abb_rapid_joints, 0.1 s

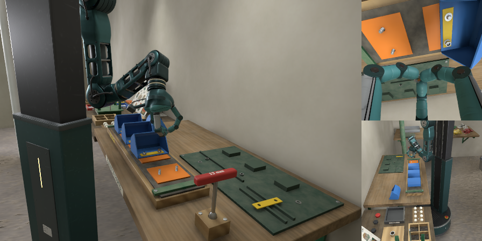R joints 81 -5 132 -30 -110 -108, 100 -285 993, 22 -14 -96, 94 28 18, 7, tips 0 -15 136, 5 3 135, -13 8 136. Torso joints 805. Base. Camera -544 -682 1242, 85 45 -26, 48 -88 4
MoveAbsJ [81.2,-5.0,132.4,-30.5,-110.1,-107.5], vmax, fine, tool0;
g_MoveTo 7.2;
Set_thumb [0.0,-14.5,136.2];
Set_index [5.2,3.0,135.3];
Set_middle [-13.1,7.6,136.4];
Set_torso [805.2];
Set_base [0.0,0.0,0.0];

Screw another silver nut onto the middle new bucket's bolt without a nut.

MoveAbsJ [77.3,-2.2,126.4,-35.9,-111.8,-128.3], vmax, fine, tool0;
g_MoveTo 0.0;
Set_thumb [0.0,-12.0,134.7];
Set_index [3.8,2.4,133.2];
Set_middle [-7.9,5.2,133.2];
